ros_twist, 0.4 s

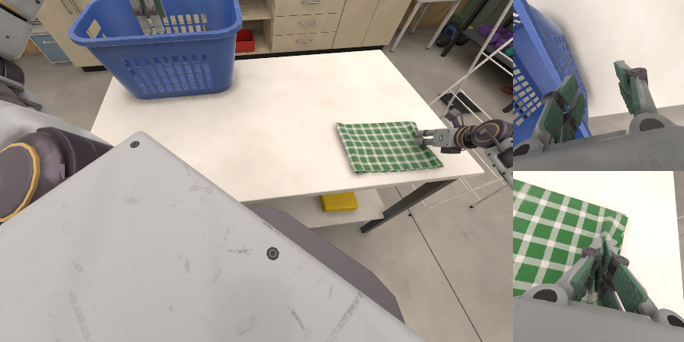R 835 -127 33, 50 43 -75, 65 -76 0, 2. L 401 626 360, 7 8 -99, -70 -71 -11, 56. Camera 81 45 592, 42 32 -85, 61 -79 0

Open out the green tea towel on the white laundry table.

right_twist: {linear: {x: -0.040, y: 0.049, z: 0.174}, angular: {x: 0.00, y: 0.00, z: 0.00}}
right_gripper: {position: 0.000}
left_twist: {linear: {x: 0.000, y: 0.000, z: 0.000}, angular: {x: 0.00, y: 0.00, z: 0.00}}
left_gripper: {position: 0.056}
